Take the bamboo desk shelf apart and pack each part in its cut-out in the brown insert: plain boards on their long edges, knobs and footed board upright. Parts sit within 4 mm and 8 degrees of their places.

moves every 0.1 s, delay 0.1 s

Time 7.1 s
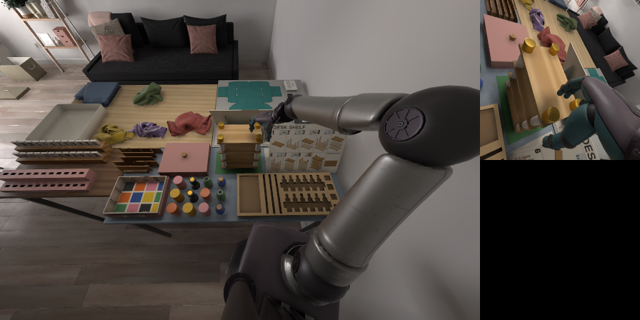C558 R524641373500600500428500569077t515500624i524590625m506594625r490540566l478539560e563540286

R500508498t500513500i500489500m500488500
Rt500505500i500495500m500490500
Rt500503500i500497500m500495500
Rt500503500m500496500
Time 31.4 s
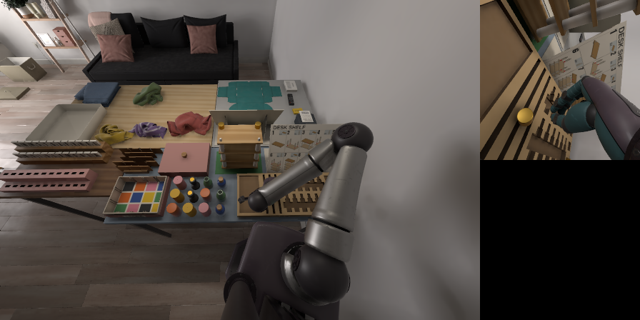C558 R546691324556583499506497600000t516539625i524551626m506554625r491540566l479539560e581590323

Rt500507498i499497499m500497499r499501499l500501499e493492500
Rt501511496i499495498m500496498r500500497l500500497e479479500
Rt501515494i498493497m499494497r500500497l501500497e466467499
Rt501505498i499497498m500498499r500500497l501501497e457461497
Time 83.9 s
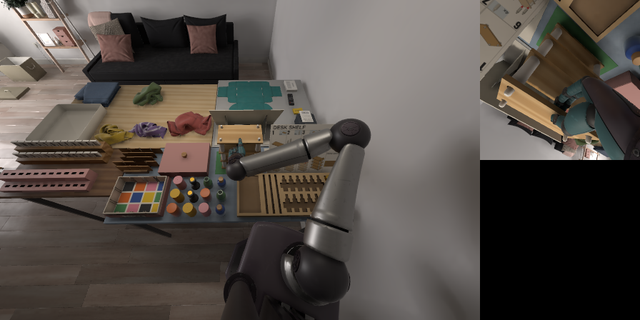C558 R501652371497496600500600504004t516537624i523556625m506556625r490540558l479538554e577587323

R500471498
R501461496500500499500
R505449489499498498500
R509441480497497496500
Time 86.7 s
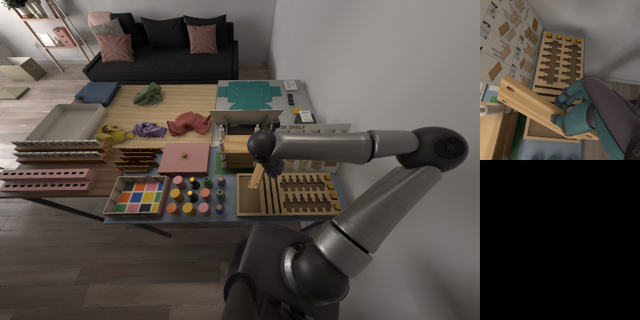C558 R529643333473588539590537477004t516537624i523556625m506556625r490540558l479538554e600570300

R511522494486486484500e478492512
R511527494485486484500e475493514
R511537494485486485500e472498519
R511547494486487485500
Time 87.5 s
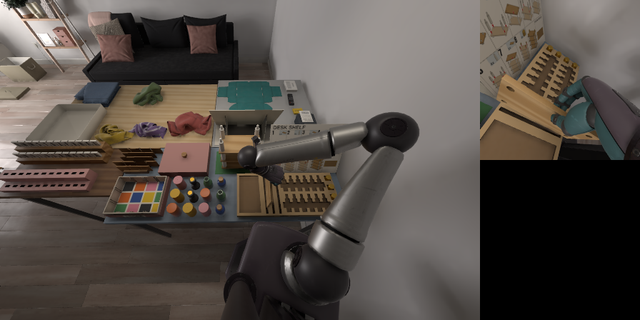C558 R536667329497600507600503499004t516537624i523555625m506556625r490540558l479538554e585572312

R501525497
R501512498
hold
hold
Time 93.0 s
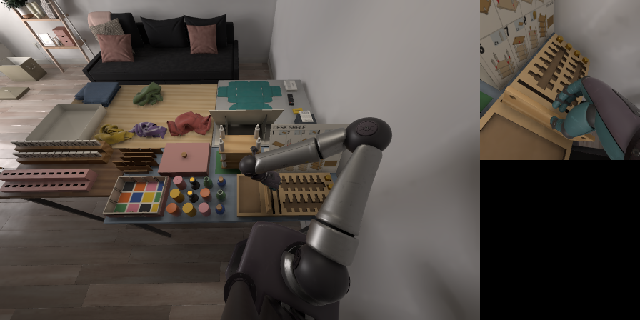C558 R536681331495600506600505503014t515532624i524561625m507561625r491540564l479539559e583581318

R495468537523494504500l500500501e503479486
R494473539524494504500r499500501e502484489
R495477537525495504500
R494479534525494504500
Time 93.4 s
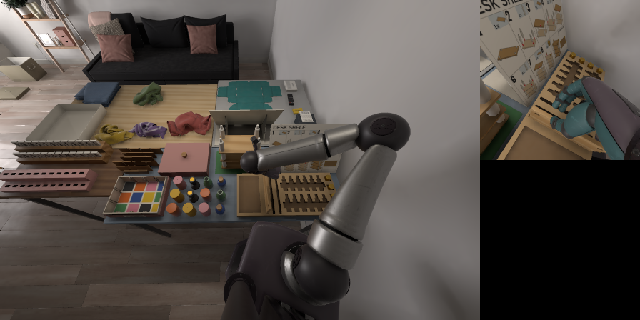C558 R534671345490595529599507511014t515532624i524561625m507561625r490540566l479539560e584573313

R495482529525494504500
R496483525526494504500
R497486519526494504500
R497487514525494505500
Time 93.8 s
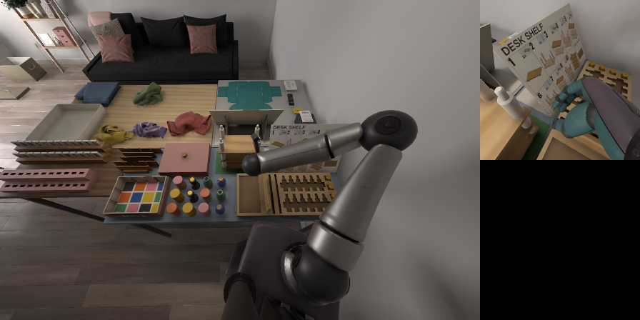C558 R532664355484583553598507519014t515532624i524561625m507561625r490540566l478539560e584570311

R497489508525494505500e499505504
R498491503525494505500e498510507
R498493500525494504500e496513511
R498495498525494504500e493518515
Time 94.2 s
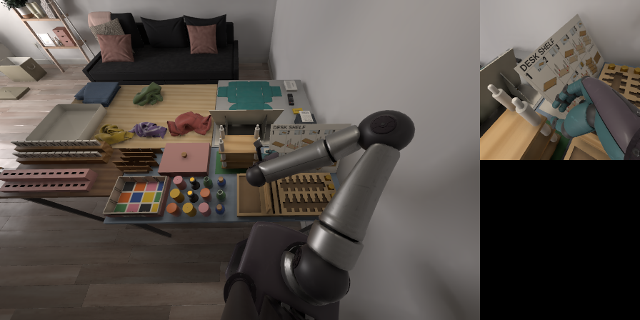C558 R531661359476565572596506527014t515532624i524561625m507561625r490540566l478539560e583570312

R497496500525495504500
R495498503524495504500
R493501510520495504500
R491504516515496503500
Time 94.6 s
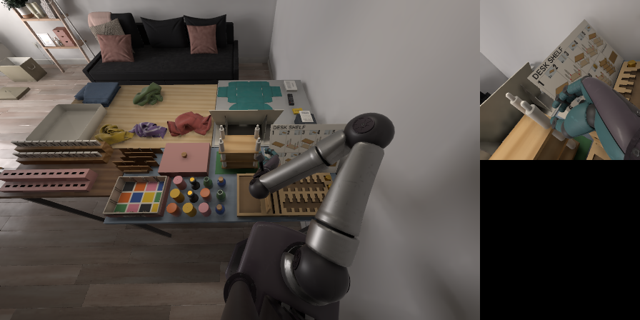C558 R530659361469542585594502534014t515532624i524561625m507561625r490540566l478539560e581577317

R492505516509498502500
R495504511
R498501505502500500500
hold
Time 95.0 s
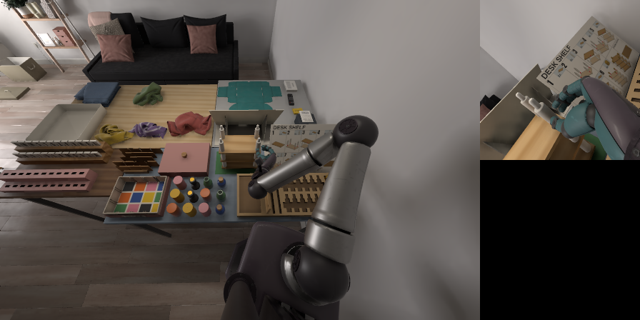C558 R527660365466533588593500536014t515532624i524561625m507561625r490540566l478539560e578582321

R500499499
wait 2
Rt500498501i500503501m500499499
Rt499488502i499515503m499491492
Rt500473502i497530502m498482474
Rt500463499i494537498m499483458
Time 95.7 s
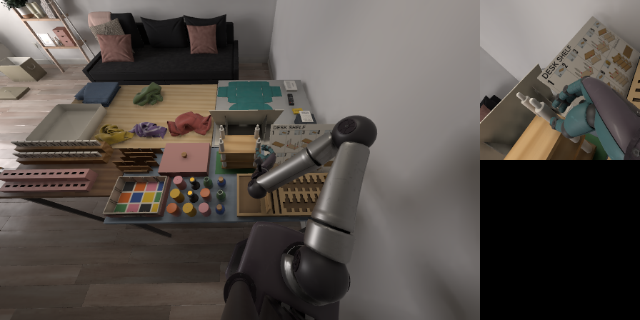C558 R527660366466532588593500536018t515529625i524565627m506559623r490540566l478539560e577583321

Rt501467497i495530496m500493462
Ri494517496m501499478
hold
Rt500497499m501500496
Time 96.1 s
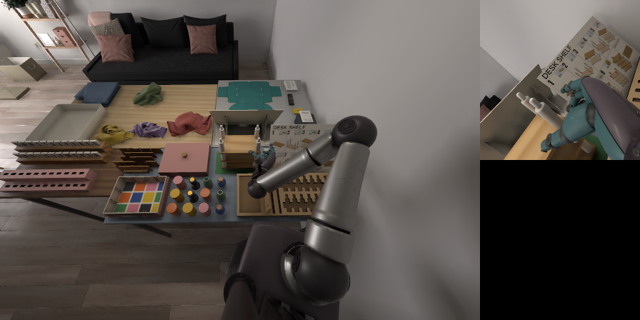C558 R527660366466532588593500536068t515491624i518604624m506543579r490540566l478539560e577583321

Rt500502500i500499500
R499501503t500516501i500488502
R497504510m500500499
R495506515t500514501i500485501
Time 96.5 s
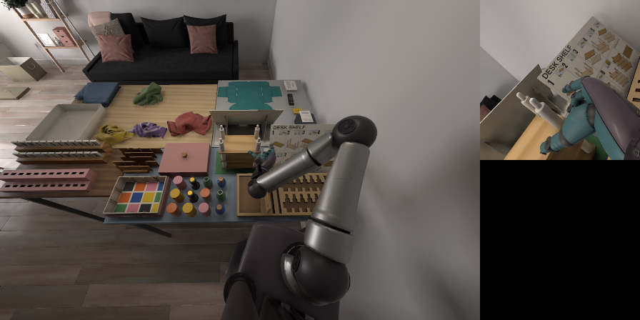C558 R527660366466532588593500536065t515493624i516602625m506543575r490540566l478539560e577583321

R494506517t500512500i500488500
R496504513t500514500i500489500
R498502507t500513500i500489500
Rt500509500i500488500
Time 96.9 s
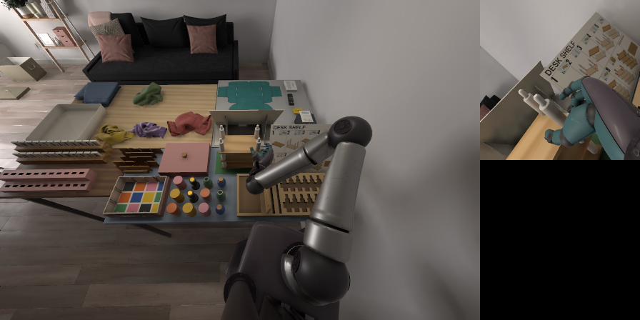C558 R525662371466532588593500536038t515511625i515585626m506543575r490540566l478539560e576585322

Rt500504499i500494499m500500499
Rt501519496i502481496m500500497r500501498l501501498
Rt500503499i500494499m500500499r500501500l501500500
Rt501516496i502481496m500500498r500501498l500501498
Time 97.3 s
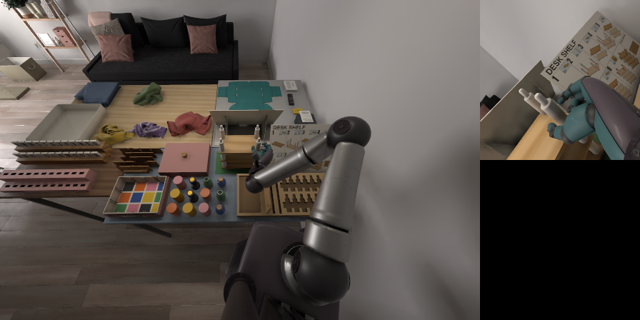C558 R525662372466532588593500536020t516523624i516572624m506543573r490540566l479539559e575585322

Rt499493502i498506502m500500502r500500501l500500501
Rt499500501i499501501m500500501l500500499
Rt500505499i500497499m500500498r500500498l500500498
Rt501513497i501487497l501500497
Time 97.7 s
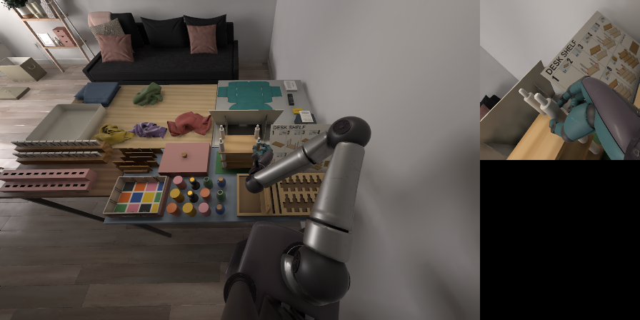C558 R525662372466532588593500536013t515527623i516566624m506543573r490541565l479539559e575585322

Rt501512497m500500497r500500497
Rm500500497r500500497l501501498
R500496499i502490498m500500497l501501498
R500493499t501511497i502489497m500500497r500500497l500500498
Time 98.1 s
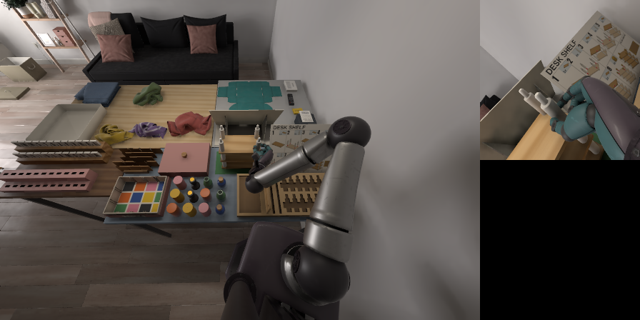C558 R525662372466532588593500536009t515530623i515564624m507543570r490540562l479540556e576585322

R501486499499500500500m500500497r500501497l500500498
R502479499t501512497m500500497l500500498
R506478499494501499500
R512482500489501499500m500501498r500501498l500501498
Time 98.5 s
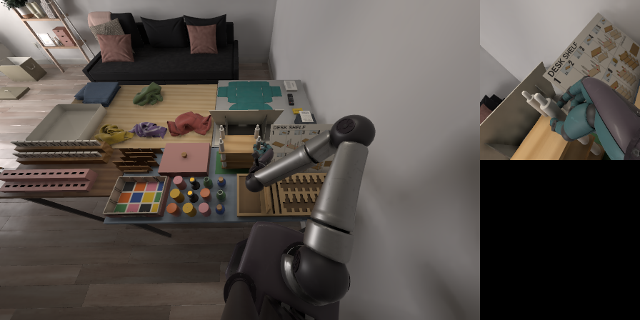C558 R525659372466533588593500536009t515530623i516563625m507543566r490541559l479540553e576582321

R517490501483502498500
R520498501479503497500
R522506502477503497500m500501499r500501499l500501499
R522511502476503497500
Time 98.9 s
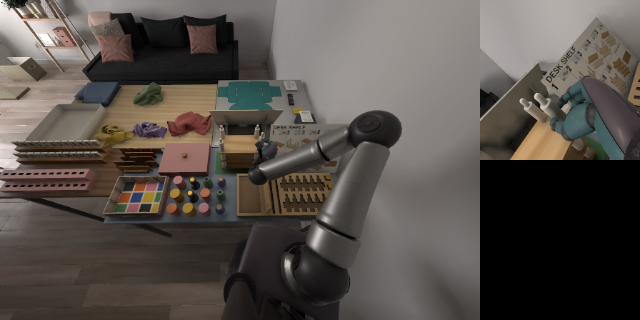C558 R529656373469547582594503534009t515530623i516563625m507544564r490542557l478541551e581572314

R522514501475503497500e514487482
R523515500475503497500
R522517497475503497500
R523518494476503497500
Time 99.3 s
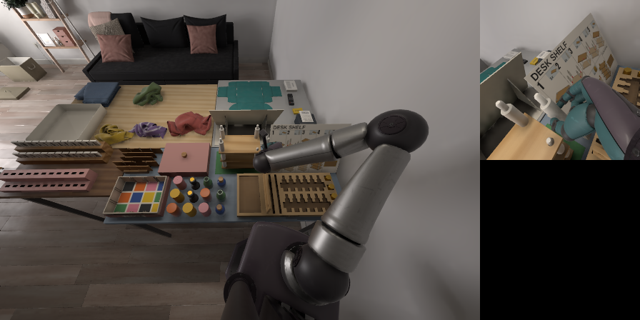C558 R536661373474569568595508529009t515530623i516563625m507545563r490543556l478542551e586567308

R522520491476503497500
R522521487475503497500
R522523484475503497500
R522524480475503497500
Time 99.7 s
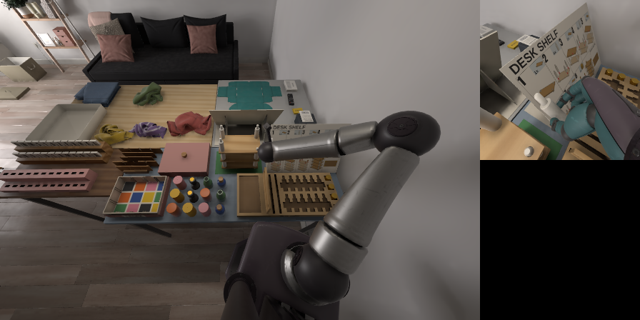C558 R543667371478583551597511524009t515530623i516563625m507545563r490543556l478542551e588566306

R523526476475503497500
R523527473476503497500e510515505
R523528470476503497500e510518507
R522530467476503496500e509520509
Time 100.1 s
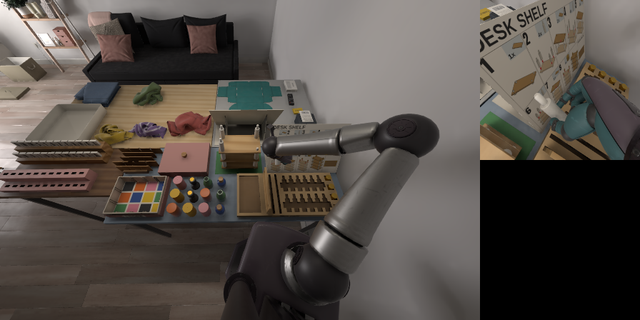C558 R550675364483595527598513517009t515530623i516563625m507545563r490543556l478542551e590569306

R522532465475504496500
R522535464475504496500
R521538466476503497500
R520542468478503497500
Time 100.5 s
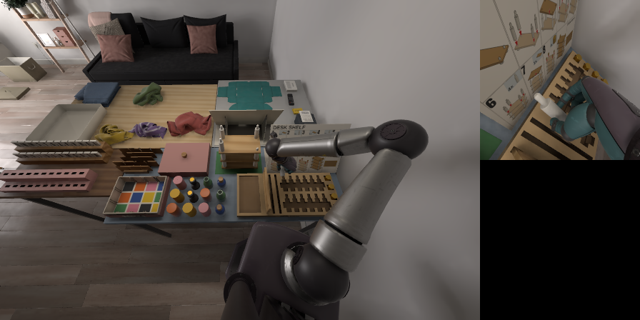C558 R558687352488599498599513508009t515530623i516563625m507545563r490543556l478542551e593576309

R516541474483502498500
R511536482488502498500
R506526489
R503515495497500499500
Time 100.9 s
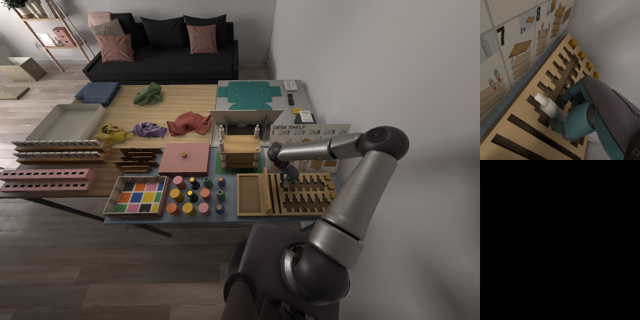C558 R563699343490597479599511504009t515530623i516563625m507545563r490543556l478542551e594585314

hold
hold
hold
hold
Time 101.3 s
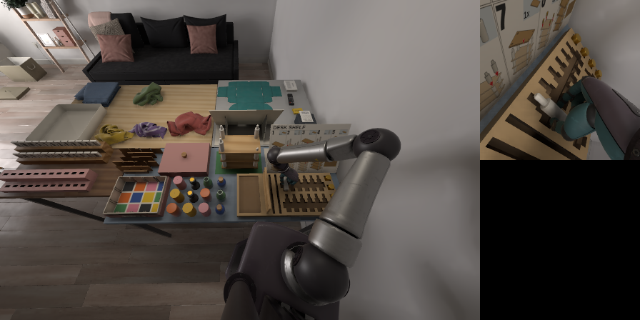C558 R564704341491596475599510503009t515530623i516563625m507545563r490543556l478542551e593588315

hold
R501500498501500500500
R501501498502501500500
R501503498
R501504498
R500505497
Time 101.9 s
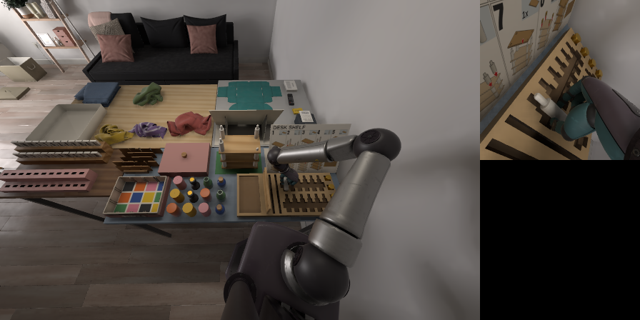C558 R565704341491597476599510503009t515530623i516563625m507545563r490543556l478542551e593588315

R500505497
R500505497498500500500
R500506499496500500500
R500507500494500500500
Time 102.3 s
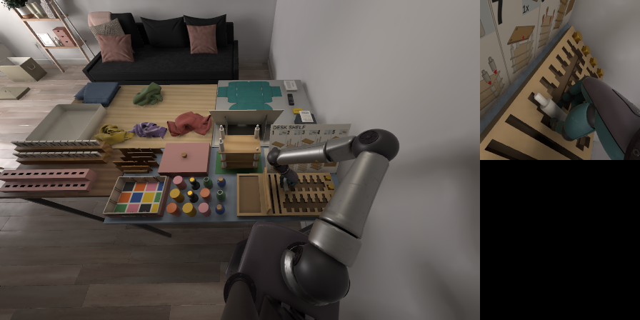C558 R565706340491597476599510502009t515530623i516563625m507545563r490543556l478542551e593590316

R500507501494500500500
R500505500495500500500
hold
R500501499
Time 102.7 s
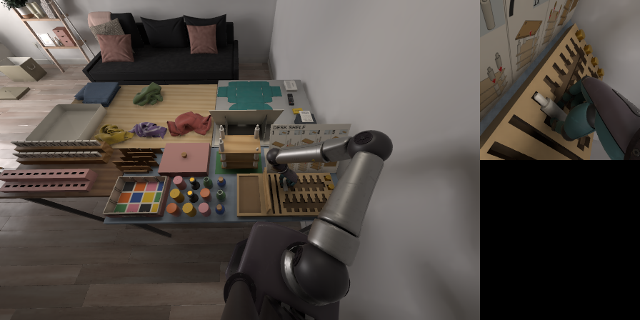C558 R565709341491595470599510502009t515530623i516563625m507545563r490543556l478542551e592593317

hold
hold
R501500499t501510498
R502498499t500505499i500495499
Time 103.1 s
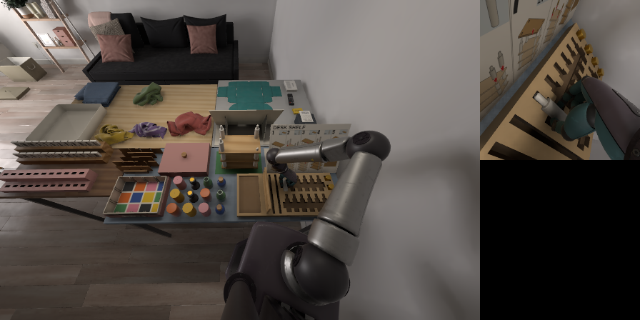C558 R565709341491594468599510501009t515530623i516563625m507545563r490543556l478542551e592593318

R501489501t500499500i500501500
R498477502502499501500
R490462504507499501500
R480451506512498502500e499463485
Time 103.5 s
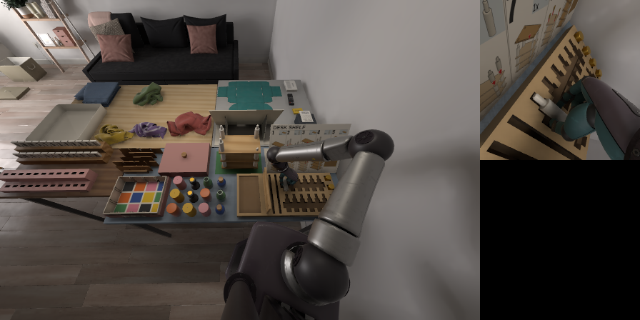C558 R565706341491595469599510502012t515528624i516565625m507545563r490543556l478542551e592591317

R469445506518498502500e495458483
R461444506521497503500t500499500m500500501r500500501l500500501
R457445505524497503500i500502500m500499505r500499502l500498504
R455448504525497504500t500498501i499502501m500500506r500498506l500499503
